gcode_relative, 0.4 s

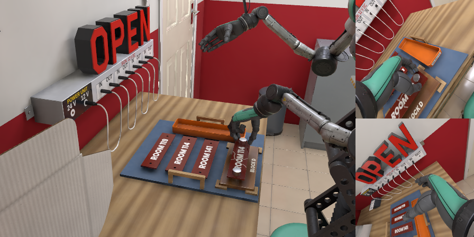R 556 -176 317, 29 87 -39, 86 -42 -31, 96, tips 15 -12 123, 21 106 124, 4 106 125, -13 107 122, -28 104 102. L 393 74 65, 1 2 -100, -90 43 0, 34, tips 15 -22 125, 24 -72 126, 6 -71 125, -10 -40 62, -22 -40 56. Base. Camera 360 1084 633, 23 -86 -45, -96 -26 2

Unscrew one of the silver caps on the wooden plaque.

T2 G91 G1 X0.6 Y0.2 Z-0.5 A0.3 B0.5 C-43.4 S34.5
T2 M100 (ring) 0.1 -0.1 1.6
T2 M100 (little) -0.3 0.2 2.0
